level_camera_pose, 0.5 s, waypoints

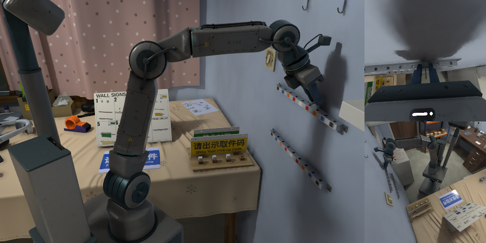R 383 285 725, 57 82 7, 13 -1 -99, 17. Base. Camera 763, -1 43 90, 100 3 0
R596571431557582507513499401017 B500500500

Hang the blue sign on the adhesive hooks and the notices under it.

R597573431557582507513499401000
